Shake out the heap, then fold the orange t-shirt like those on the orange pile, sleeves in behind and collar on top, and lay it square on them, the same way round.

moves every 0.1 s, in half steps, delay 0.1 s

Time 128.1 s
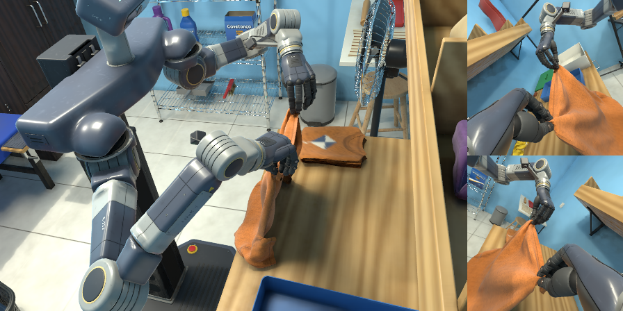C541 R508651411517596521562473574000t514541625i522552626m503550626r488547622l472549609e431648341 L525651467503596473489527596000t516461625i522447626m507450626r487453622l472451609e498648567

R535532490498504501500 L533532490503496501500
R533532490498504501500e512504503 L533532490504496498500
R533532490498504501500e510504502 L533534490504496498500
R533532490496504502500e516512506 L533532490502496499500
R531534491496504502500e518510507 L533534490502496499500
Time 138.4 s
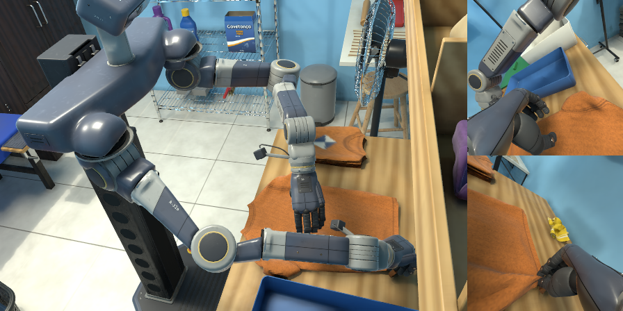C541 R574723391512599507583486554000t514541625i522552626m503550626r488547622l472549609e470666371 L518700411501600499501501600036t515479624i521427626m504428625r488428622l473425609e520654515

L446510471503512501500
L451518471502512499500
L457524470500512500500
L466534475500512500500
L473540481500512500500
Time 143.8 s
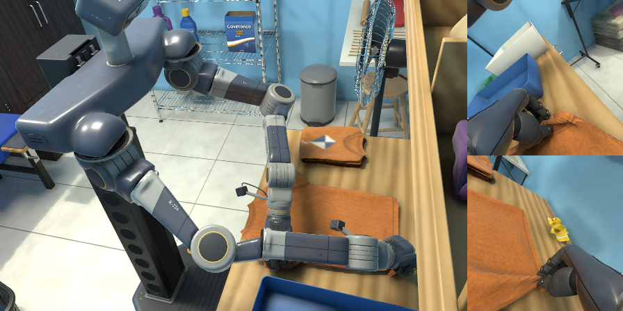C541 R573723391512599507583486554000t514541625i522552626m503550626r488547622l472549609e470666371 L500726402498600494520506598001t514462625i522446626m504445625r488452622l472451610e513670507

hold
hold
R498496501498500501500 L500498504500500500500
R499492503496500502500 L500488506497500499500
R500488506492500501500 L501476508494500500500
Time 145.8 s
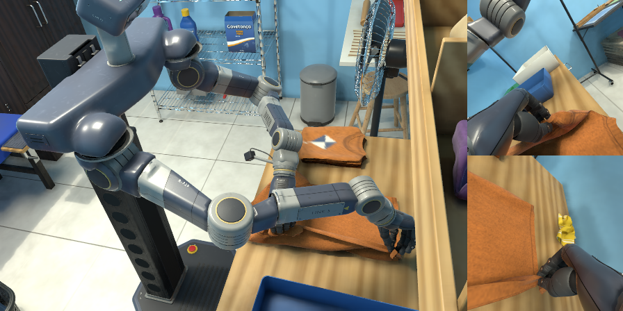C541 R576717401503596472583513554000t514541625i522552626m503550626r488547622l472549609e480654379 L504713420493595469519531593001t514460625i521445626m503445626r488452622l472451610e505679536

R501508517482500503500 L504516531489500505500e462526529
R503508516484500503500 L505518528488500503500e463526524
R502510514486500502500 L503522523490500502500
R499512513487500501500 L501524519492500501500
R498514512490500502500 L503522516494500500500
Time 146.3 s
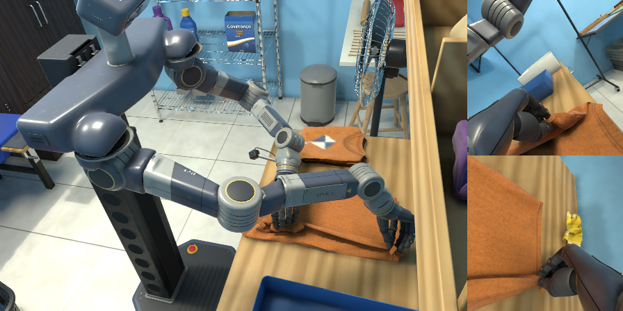C541 R578721405500590457582525551000t514541624i522552626m503550626r488547622l472549609e485652388 L506719428490590458517543589000t514460625i521445627m502445626r488452622l472451610e494687544

R499514509490500502500 L501522513494500502500
R498510505492500501500 L499518509496500502500
R497506503494500502500 L499512507
hold
R498500501 L498502501500500500500
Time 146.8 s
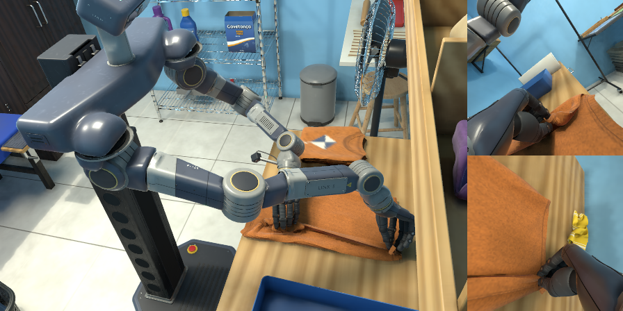C541 R578724407497587450582531549000t514542624i522552626m503551626r488547622l472549609e487653395 L507724431489588455517547587000t514460625i521445627m502445626r488452622l472451610e487692546

hold
hold
R496498500
L497498499
R496500502 L498498494
R498500505 L495498489502500499500
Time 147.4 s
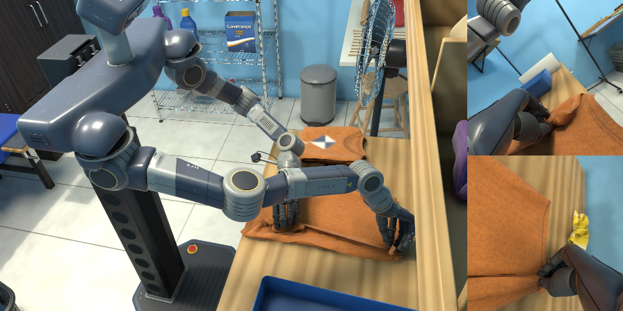C541 R578724407498587450582530549000t514542624i522552626m503551626r488547622l472549609e487653396 L507724431489588455517547587000t514460625i521445627m502445626r488452622l472451610e487692546

R499500509 L494498485
R500500511501500497500 L495496483504502498500
R498500510 L495496483
R497500508 L494498485502500499500e518490490
R498500505 L496498491502498499500
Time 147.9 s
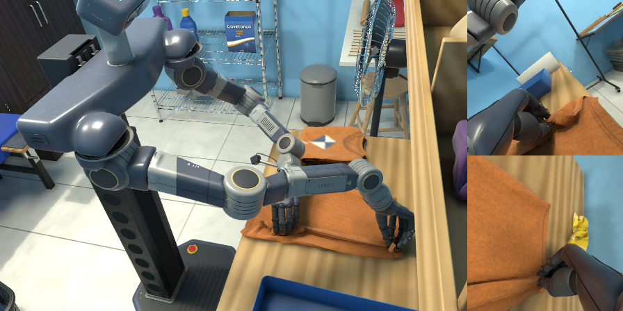C541 R579724409498587451582529549000t514542624i522552626m503550626r488547622l472549609e487653397 L506723427489590457518544588000t514460625i521445627m502445626r488452621l472451610e490691543

L498498494502500499500
R496498502
hold
L497500499
hold
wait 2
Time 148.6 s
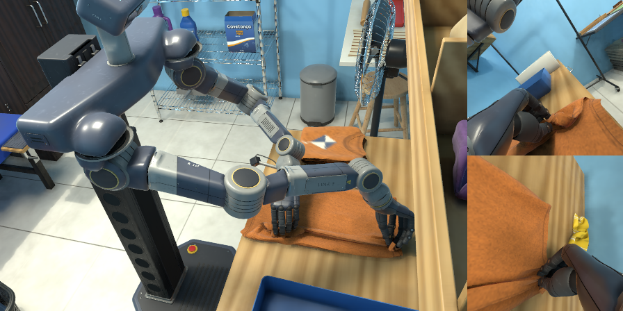C541 R579724410498587451582529549000t514542624i522552626m503551626r488547622l472549609e487653398 L506723426489590458518543588000t514460625i521445627m502445626r488452621l472451610e493689542

Rt505532483i497481491m501493495r499503500l500503501 Lt506467483i499520491m502509495r499497501l500497500
Rt503510494i498497497m501505498r500508500l499510501 Lt503488494i500504497m502499498r500492500l499488501
Rt501488499i499513499m501511498r500517500l499517501 Lt502510499i501488500m501489499r499481501l499481501
Rt501482500i499516500m501516500r499521501l500517500 Lt502516500i502484500m501487499r500485500l500480500
Rt502479501i500518499m501517501r500514500 Lt501519501i501486499m501487500r501491499l501488499
Rt500488501i500509500m500510501r500507500l501507499 Lt500512501i500494499m500494500r501493499l501494499
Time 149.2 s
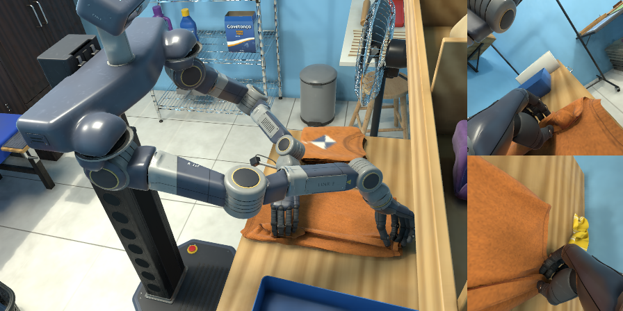C541 R579724410498587451582529549019t515531624i521565626m504564624r487566622l471566610e487653398 L506723426489590458518543588021t515470624i521432626m504434625r487436622l471432610e493689542

Rt500497501i500502500m500503501r501502499l501504499 Lt500504500i500500499m500499500l501498499
Lt500499500
Rm500499500
Rt500501500
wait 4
R499486507 L497488503
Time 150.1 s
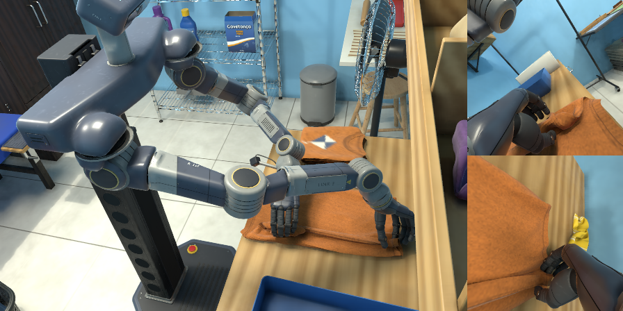C541 R579724410498587451582529549030t515524625i521570626m504569625r488570621l473572609e487653398 L506723426489590458518543588030t515476624i521430625m504431625r488430621l473428609e493689542

R502470514 L497472508
R501456519498500501500 L501456517
R500446520 L504446524502498499500
R495448513506498498500e500472480 L508446529504496500500
R488454503513498495500 L514452533508492499500
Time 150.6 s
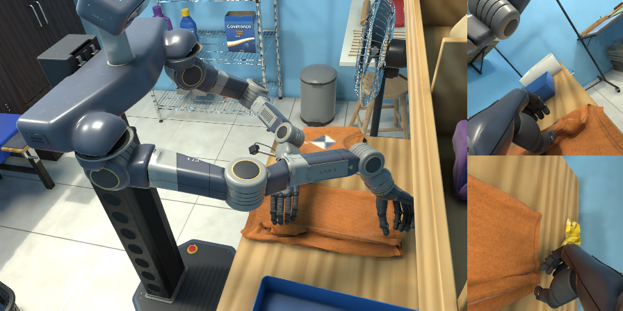C541 R580714415499587450582529549030t515524625i521570626m504570625r488570621l473572609e488649400 L507713430490591459517542589030t515476624i521430625m504431625r488430621l473428609e494686546

R479460491518498492500 L520456537512490497500e518456532
R472462490520496491500 L526458541512488497500e516452532
R467466488520496491500 L532460545512488497500
R464468487518498492500 L538462549511490500500
R461470486518498492500 L540466548511490500500
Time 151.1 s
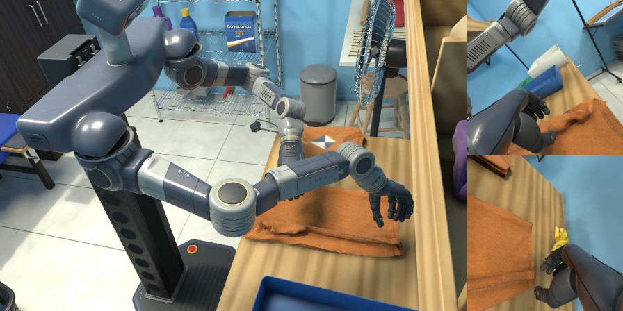C541 R575705413506593464582516555030t515524625i521570626m504570625r488570621l473572609e482645380 L514703441496594467509534594030t515476624i521430625m504431625r488430621l473428609e497674555

R457474486518496492500 L542470547513488499500
R455478486518496492500 L543476545512488497500e506462519
R455480486520496491500 L543484540512490497500e507464517
R454482489518498497500e457510455 L543490536510490498500
R455484491514498503500e466502466 L544494531509488501500
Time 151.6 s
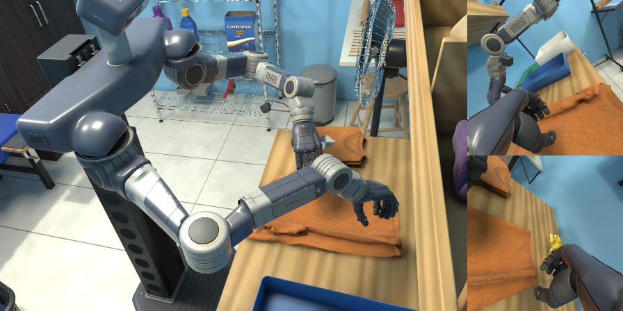C541 R563698410516597483581497559030t515524625i521570626m504570625r488570621l473572609e470648362 L527695455500597478499522597030t515476624i521430625m504431625r488430621l473428609e498665561

R453486492509498507500 L548498525507488501500
R451486492508498509500 L552500521506488500500
R447486492507498510500 L557498517506488500500
R442488492507498510500 L561498516506488500500
R440490493507498510500e467498477 L563498510504488500500e523480482
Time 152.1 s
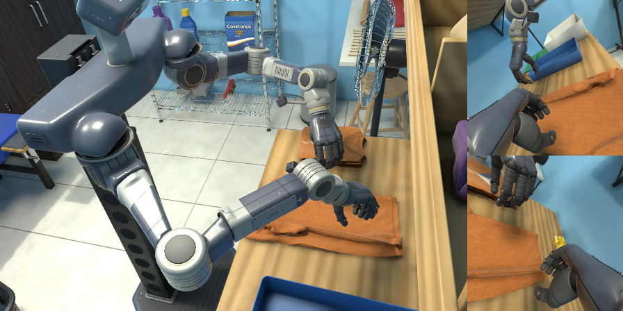C541 R549694408510599492580497560030t515524625i521570626m504570625r488570621l473572609e460649354 L543695461502599484487516598030t515476624i521430625m504431625r488430621l473428609e500661561

R437492494508498509500e464498476 L567498509504488500500
R439492495508498508500 L565498505506488500500
R446494495506498508500 L557500502506490500500
R455496497503498507500 L546498500504492498500
R467500499502498506500 L533498501502494499500
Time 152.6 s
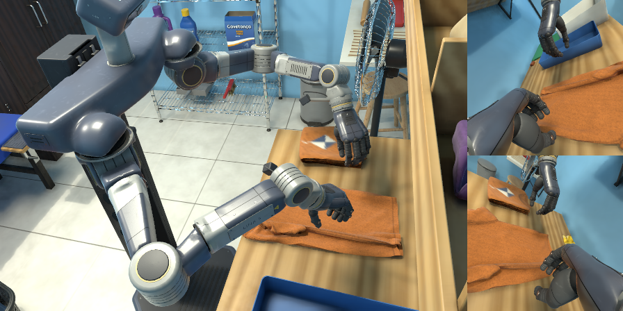C541 R533692407502600498579499562030t515524625i521570626m504570625r488570621l473572609e449649347 L560695463502599489477511597030t515476624i521430625m504431625r488430621l473428609e507656554

R480500500 L518498501
hold
hold
R498498501
hold
R496500502502498499500t500495500i500505500m500505500r500505500l500505500 Lt500502500i500499500m500498500r500498500l500498500
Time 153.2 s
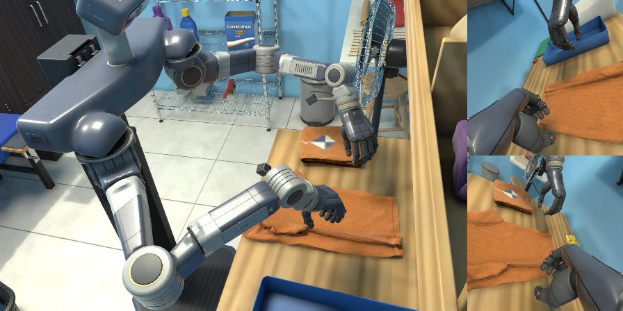C541 R530692407500600499578500562030t515524625i521570626m504570625r488570621l473572609e447650346 L564695463503599490475511596030t515476624i521430625m504431625r488430621l473428609e508656552

R491500508506494498500t500486500i500513500m500513500r500513500l500514500 L502500499
R483500516507488495500t500481500i500519500m500518501r500515501l500518500 L506500498502498499500
R479502522510482493500m500515500r500515500l500514499 L508502494i500499500
R477506527514478492500 L512504493502498499500
R474510526514476492500e482536503 L516506491502498499500
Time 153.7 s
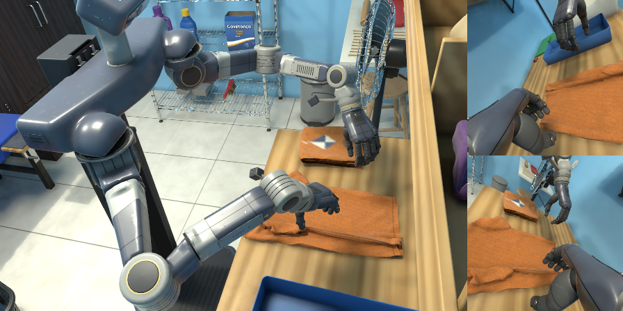C541 R527693411504600506571493570067t515506625i521588626m504588626r488587622l472590609e444654346 L566696462503600491474510596033t515477624i521429625m504429625r488428621l472426609e509655551

R473512524514476492500e483536505 L516508491502498499500
R475514524514476492500e484542509 L517510493504498498500
R477516523513476490500e483546511 L516510491
R478518520514476492500e485546515 L518512490501496497500
R480522519514476492500e487544516 L518514490501496497500
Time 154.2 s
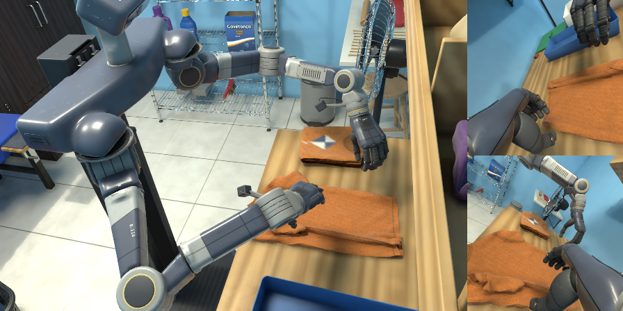C541 R520697419509597521551477583070t515505625i521589626m504589625r488590622l473588609e438665348 L571698460504600493473508596034t515477624i521429625m504429625r488428621l472426609e512655546

R479522517514476492500e488542518 L518516492502498499500
R478524516514476492500e491540519 L519516490502498499500
R480524515514478492500e493536520 L521516487502498499500
R482526514514478492500e496532521 L519518488504498498500
R483526511510482493500 L519518488504496498500
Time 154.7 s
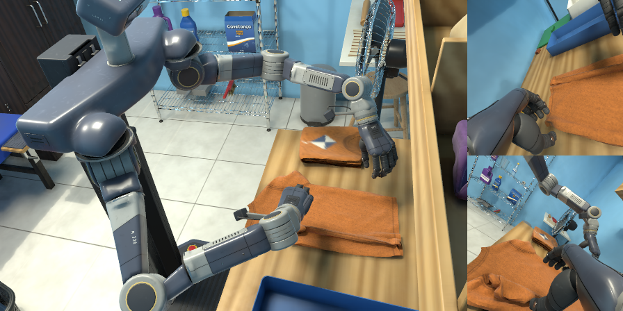C541 R515704424511593536530462588070t515505625i521589626m504589625r488590622l473588609e435677353 L577703457504600495470506595034t515477624i521429625m504429625r488428621l472426609e514656540

R483528511507486495500 L521520487504496498500
R482532510 L521524483504496498500
R484536509 L522526480504496500500
R486534508 L520526481504496500500
R490530507 L516522482504496498500
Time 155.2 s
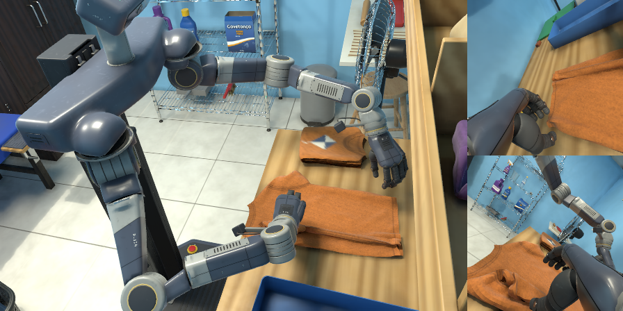C541 R512712426510590541521457588070t515505625i521589626m504589625r488590622l473588609e432684357 L583710453505600499467502594034t515477624i521429625m504429625r488428621l472426609e517656530

R493522503 L512516486504496498500
R493516503 L506510493
L501504497
hold
L498498501
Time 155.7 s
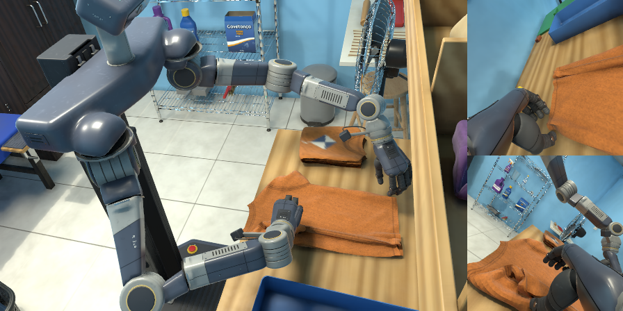C541 R510717427510591541521457588070t515505625i521589626m504589625r488590622l473588609e430687359 L586714449505600502465500594034t515477624i521429625m504429625r488428621l472426609e518657524

hold
R498500501
R495504504
R493508509e502500499
R494508516501500502500 Le505492496
R495506519
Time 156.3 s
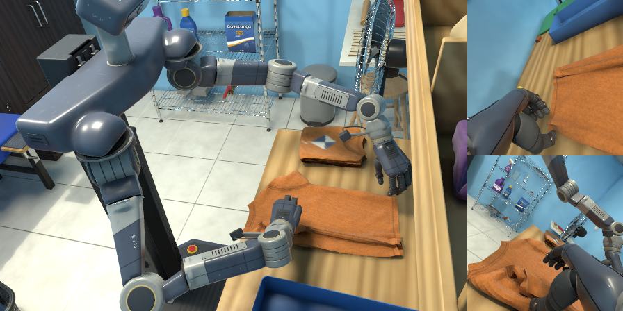C541 R509719429510591541521458588070t515505625i521589626m504589625r488590622l473588609e430687359 L586714449505600502465500594034t515477624i521429625m504429625r488428621l472426609e518657524

R499502522
R501498523
R502496525
R502496525
R503494523
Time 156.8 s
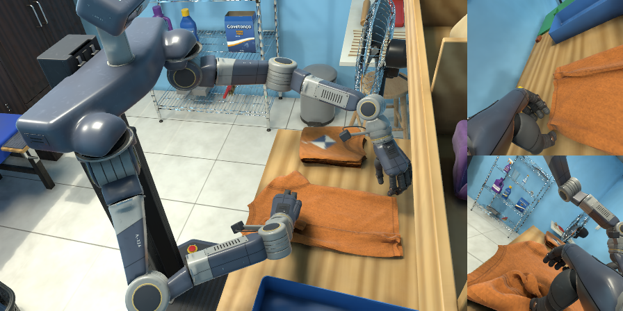C541 R510719435509591542522457588070t515505625i521589626m504589625r488590622l473588609e432688360 L586714450505600502465500594034t515477624i521429625m504429625r488428621l472426609e518656524

R503492523
R503492523
R503494523
R505498522e518494501
R505502522
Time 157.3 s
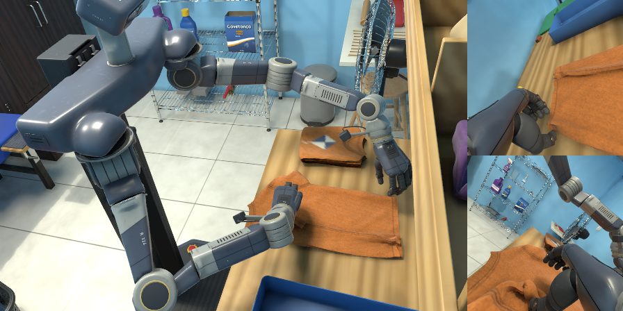C541 R511718441509591542521457588070t515505625i521589626m504589625r488590622l473588609e435688362 L586714450505600502465500594034t515477624i521429625m504429625r488428621l472426609e518656524

R505504522
R504504524
R505504522
R505504522
R505502522
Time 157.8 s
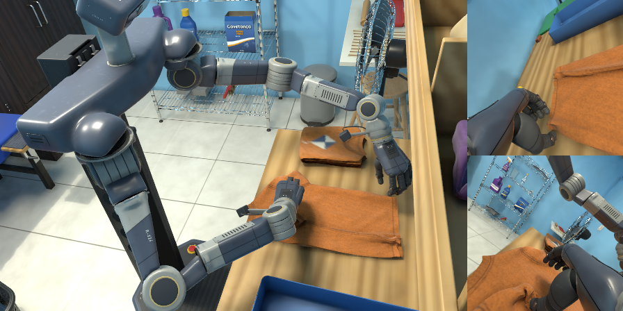C541 R513719447509591541522458588070t515505625i521589626m504589625r488590622l473588609e439688363 L586714450505600502465500594034t515477624i521429625m504429625r488428621l472426609e518656524

R505502522
R505502522
R505502522
R504502520
R503500518
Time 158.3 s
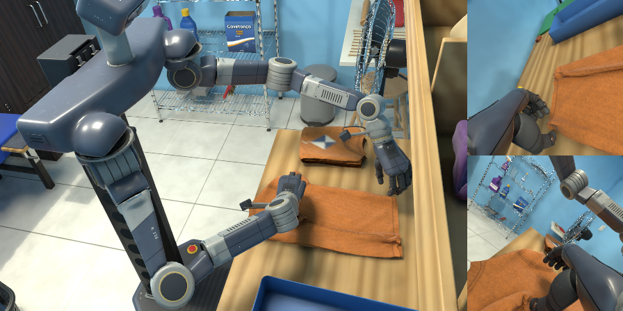C541 R515720453509591541522458588070t515505625i521589626m504589625r488590622l473588609e443688366 L586714450505600502465500594034t515477624i521429625m504429625r488428621l472426609e518656524

R503500512e514494503
R500500506
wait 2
R498498501
hold
R499496503t500506500i500495500m500493500r500493500l500496500
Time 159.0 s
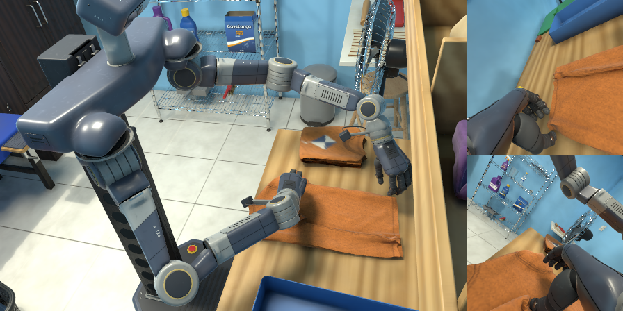C541 R516720456509590542522457588070t515505625i521589626m504589625r488590622l473588609e446688367 L586714450505600502465500594034t515477624i521429625m504429625r488428621l472426609e518656524

R499486507499500498500t500511500i500490500m500488500r500488500l500491500
R502478514t500511500i500490500m500488500r500488500
R503472523497500499500t500510500i500489500m500488500r500488500
R504470531494504500500t500509500i500495500m500495500r500495500l499495499
R506472534488508503500t500502500i500494500m500495500r500495500l499498499
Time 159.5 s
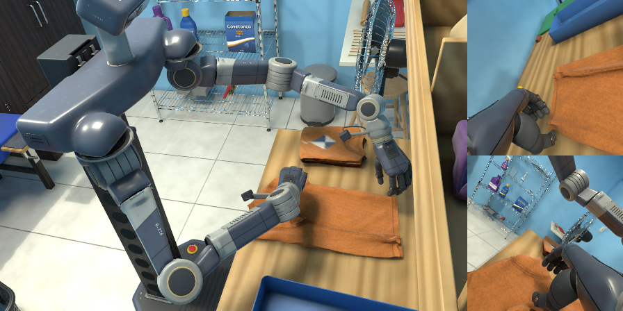C541 R517716459510591541521458588047t515516625i521578626m504576625r488577622l473579610e449686367 L586714450505600502465500594034t515477624i521429625m504429625r488428621l472426609e518656524

R506476539484510504500t500503500i500496500l500497500
R507478543484510504500t501505499i500495499l500498500e560448509
R507480543484510504500t500502500i500498500
R506484541484512504500t500501500
R506490539483512505500
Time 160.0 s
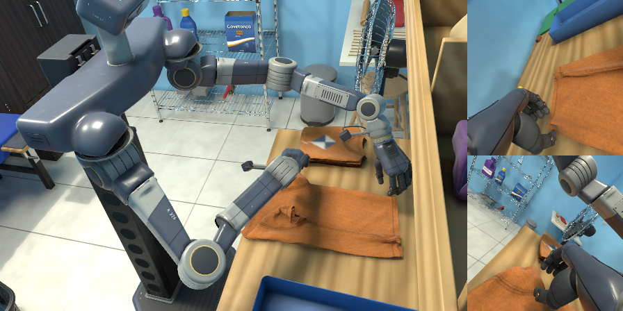C541 R519710469509596527530472591033t515523624i521571625m504571625r488572622l472574609e464673369 L586714450505600502465500594034t515477624i521429625m504429625r488428621l472426609e518656524

R506496534483510505500
R505500533485510506500
R504504531485510506500
R505508526485510506500
R503510523485508506500e529476538
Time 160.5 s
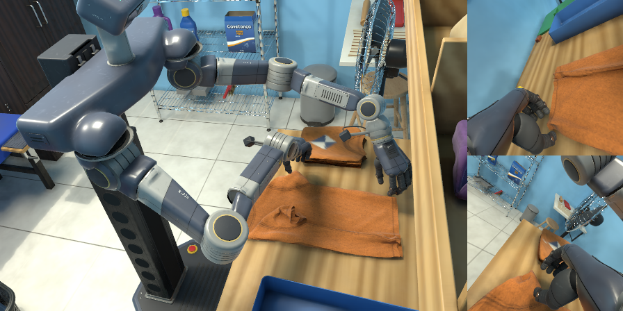C541 R521710478505599510541489591035t515522625i521571626m504571625r488572622l472574609e476664378 L586714450505600502465500594034t515477624i521429625m504429625r488428621l472426609e518656524

R503510518487506505500e525478533
R501508513491504504500
R499506507
R498502501497502499500
R497500499
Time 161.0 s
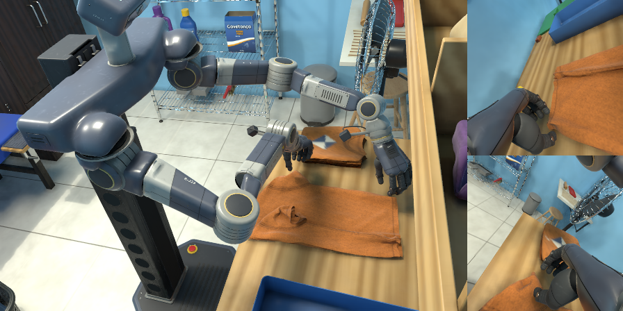C541 R523712482500600500546500589035t515522625i521571626m504571625r488572622l472574609e482660386 L586714450505600502465500594034t515477624i521429625m504429625r488428621l472426609e518656524

hold
hold
R497506499502498499500 L497504499
R497514497 L499510498
R498520494500496500500 L498518496
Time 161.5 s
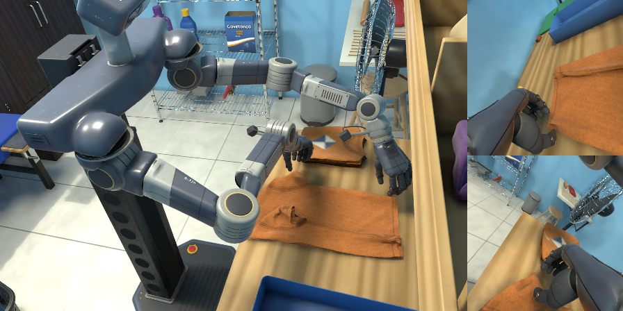C541 R522713482501600500546500589035t515522625i521571626m504571625r488572622l472574609e482660386 L586714450505600502465500594034t515477624i521429625m504429625r488428621l472426609e518656524

R498524494500494500500 L498522496
R496526495500494500500 L499524498
R497526497501496502500 L498522496
R497524497501496502500 L498520496
R497520497500496500500 L499516498
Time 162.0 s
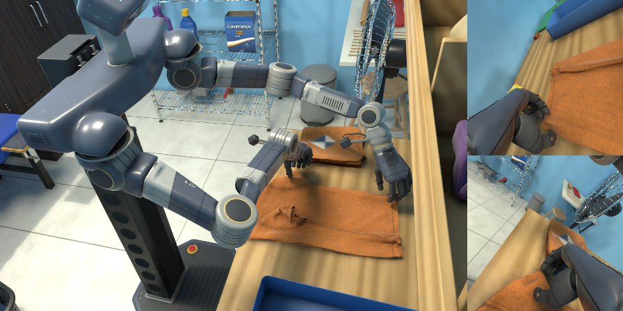C541 R522720481500600500542500591035t515522625i521571626m504571625r488572622l472574609e480664386 L587721449505600502465500594034t515477624i521429625m504429625r488428621l472426609e518660522

R497516497 L497512499
R497510497500498500500 L497508497
hold
R497500499 L497500499
hold
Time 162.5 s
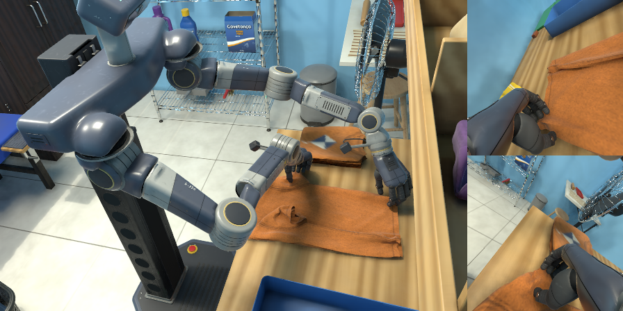C541 R522724481499600500540500592035t515522625i521571626m504571625r488572622l472574609e479666387 L587724448505600502465500594034t515477624i521429625m504429625r488428621l472426609e517661520

hold
hold
hold
L496496500
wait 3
R497500499 L497500499
R497502499 L497504499
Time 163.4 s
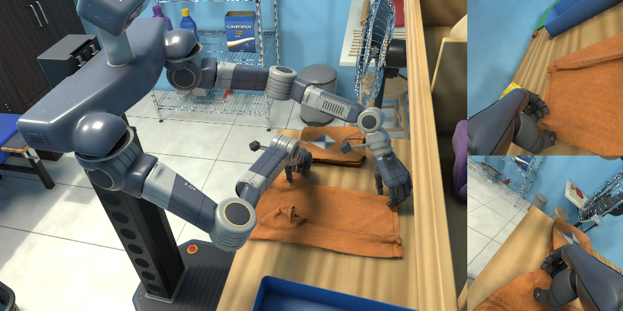C541 R522724481499600500540500592035t515522625i521571626m504571625r488572622l472574609e479666387 L587724449505600502465500594034t515477624i521429625m504429625r488428621l472426609e517661520

R497504499 L496506500
R497504499 L496506502
R498504501 L498506501
R498504501 L497506499
R497504499 L497506499
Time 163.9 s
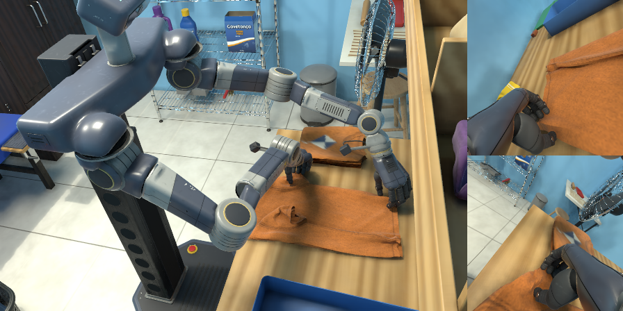C541 R522725481499600500540500592035t515522625i521571626m504571625r488572622l472574609e479667387 L587726449505600502465500594033t515477624i521429625m504429625r488428621l472426609e517662519

R497504499 L498506501
L498508501
R499502498
Rt500501500 Lm500499501
Li499498501
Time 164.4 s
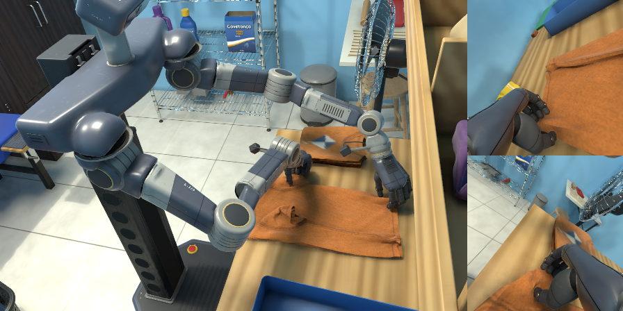C541 R522726481500600500540500592034t515522625i521571626m504571625r488572622l472574609e479668387 L587727448505600501465501594033t515477624i521430625m504429625r488428621l472426609e517663519

hold
R498500501
Li500497501
R499502498t500505500i500493500m500495500r500495500l500495500 Lt500495500i500504500m500505500r500504500l500505500
R498502496 L497508499
R498504494t500506500i500493500m500495500r500495500l500495500 L499508498i500505500m500505500r500504500l500505500
R496504495t500506500i500493500m500495500r500495500l500495500 L499506498t500496500i500504500m500505500r500504500l500505500
R496504495t500506500i500493500m500495500r500495500l500495500 L497506499t500496500i500504500m500505500r500504500l500505500
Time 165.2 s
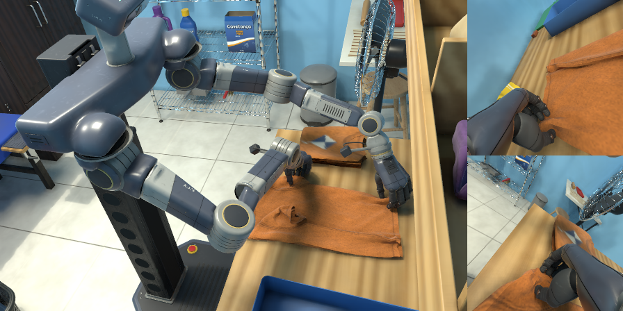C541 R522726480499600500540500592024t515527625i521564626m504566625r488566622l472569609e479668387 L587727447505600501465501594024t515473624i521434625m504434625r488432621l472431609e517663518

R496504495t500505500i500493500m500495500r500495500l500495500 L497508499t500496500i500504500m500505500r500504500l500505500
Rt500506500i500493500m500495500r500495500l500494500 L499508498t499496500i500504500m500505500r500504500l500505500
R497506497t500506499i500493499m500495500r500495500l500494500 Lt499496500i500504500m500505500r500504500l500505500
R496506495t500507499i500492499m500495500r500495500l500494500 L498508501t500495500i500504500m500505500r500504500l500505500
R496506495t500508500i500493499m500495500r500495500l500494500 L499508498t500495500i500504500m500505500r500504500l500505500
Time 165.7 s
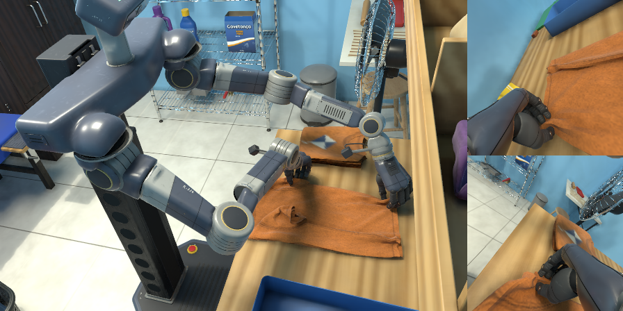C541 R521726479499600500540500592009t515532625i521554626m504559625r488559622l472560609e478668386 L588727446505600501465501594012t515468625i521439625m504442625r488439621l472439609e517663516

R498504494t500506500i500494499m500495500r500495500l500494500 L499506498t500495500i500504500m500505500r500504500l500505500
R498506494t500501500m500494500r500495500l501494500 L498506501t500494499i500504500m500505500r500504500l500505500
Rt500500499i500496499m500494500r500494500l501494500 L498508501t500494499i500504500m500505500r500504500l501505500
R497506497m500494499r500494500 Lt500494499i500505500m500505500r500504500l501505500
Rt500505499i500497499m500499499r500495500 L497506503t500494500i500505500m500506500r500504500l500505500
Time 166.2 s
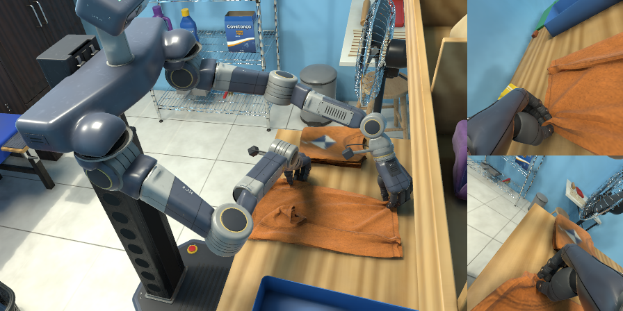C541 R521726478500600500540500592002t515534625i521550626m504552626r488551622l472551610e477668384 L588727445505600501465501594003t515464625i521445625m504448626r488445621l472447609e517662514

Rt502519494i499491497m500496497 Lt500498500i500506500m500501500r500505500
Rt504533486i498484493m500493495 Lt500498499i500507499r500505500l500502500
Rt505541478i497478489m501489494l500499500 Lt500493498i500505499m501503499r500505500
Lt502478493i499509496m501507497
Lt504464485i498515493m501511495
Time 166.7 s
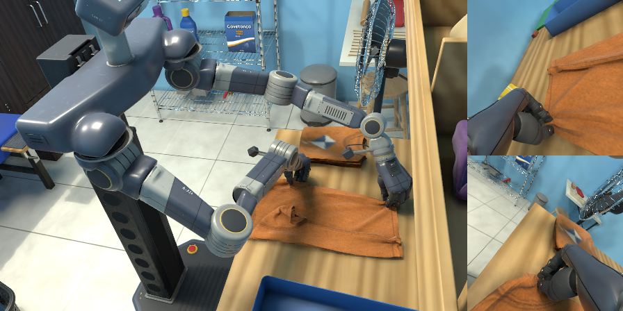C541 R521726478499600500540500592000t515537624i521550625m504551625r488547622l473549610e477668384 L588727445505600501465501594002t515466626i521449626m504449626r488451622l472451609e517662514

Lt506455476i498521489m501513493
R498504501
R497500499502500499500 L497506503503500501500
R497490497504500498500 L497500503506500500500
R497480493504500498500 L495494504508500499500
R496472491506500498500 L494488502508500499500m502514493
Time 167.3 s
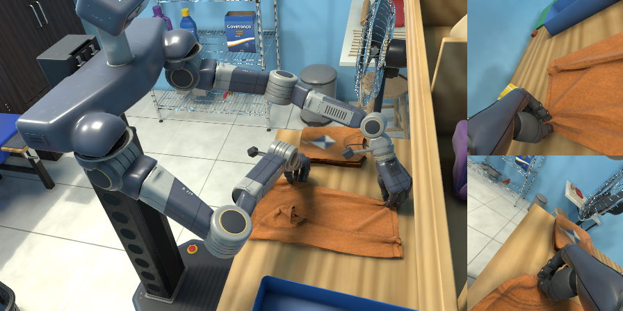C541 R520726478500600501540499592000t515539624i521550625m505551625r488547622l473549610e477669383 L588726445505600503465499594000t515462625i521447626m503449626r488453622l472451609e518662514

R494468492506500498500 L494484500508500499500
R494468492506500498500 L494482500508500499500
R495472493506500498500 L496482500508500499500t506457477i498523489
R496484495
hold
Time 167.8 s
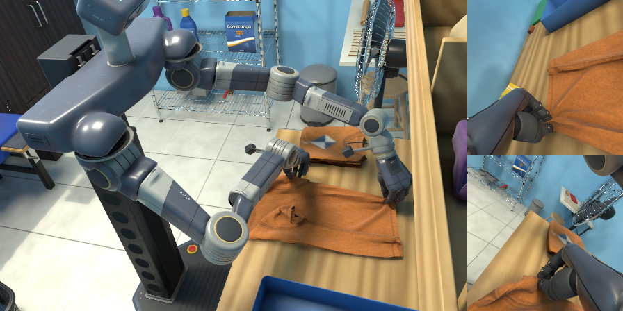C541 R520718476502600507539493592000t515539624i521550625m506551625r488547622l473549610e475668379 L588723446506599511465492593000t515462625i521447626m503450626r488453622l472451609e519658514

Li497524488
L496498502m502515492
hold
hold
hold
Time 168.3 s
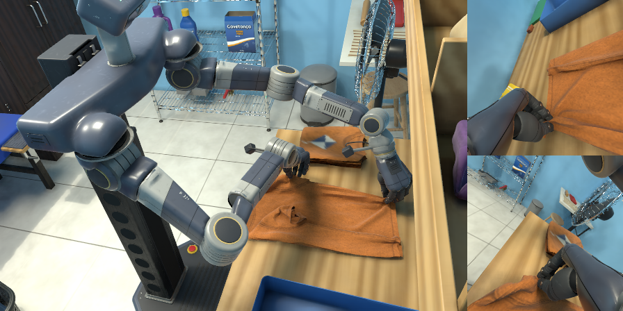C541 R520717475502600507540493592000t515539624i521550625m506551625r488547622l473549610e474668378 L588723446506599511465492593000t516461625i522447626m504449627r488453622l472451609e519658514

hold
hold
R497500499
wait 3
R498492494503500501500 L497494499502500499500
R495484487506500500500e491496484 L497488497504500498500
R491478480508502499500 L495484493507500497500
R492474475510502498500 L494482492509500496500
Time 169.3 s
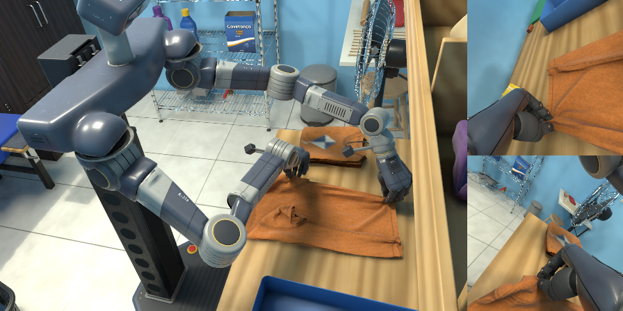C541 R520716474502600509540491591000t515539624i521550625m506551625r488547622l473549610e473668376 L588722446507599512465491593000t516461625i522447626m505449627r488453622l472451609e519657514

R491476473510500498500 L494486492509500496500
R493482473510500498500 L495488489510500498500
R492490471510500498500 L495492489510500498500
R489496470510500498500 L495496489509500496500
R491500469510500498500 L493500488512500497500
